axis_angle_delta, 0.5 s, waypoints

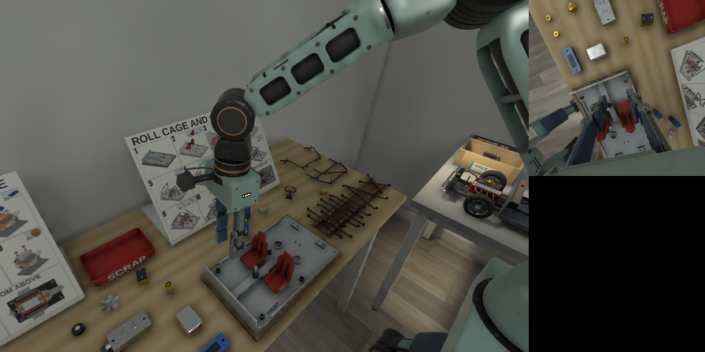R 491 212 141, 0 9 -100, 99 -10 -1, 42. Base. Camera 170 442 596, 57 -58 -59, -69 -72 4

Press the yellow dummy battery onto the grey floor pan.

position: 11.7 11.5 -1.8; rotation: 0.66 -0.16 -0.73 10.6
